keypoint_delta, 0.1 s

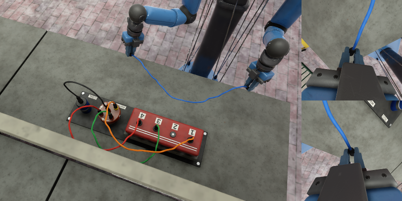R -84 804 630, -21 97 -16, -87 -25 -42, 16. L 490 794 437, -5 97 -22, -42 18 89, 16. Base. Camera 1007, 3 91 41, 100 -3 0

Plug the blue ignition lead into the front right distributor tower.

R489485507498493471524502488 L466486513479491476469498506 B500500500
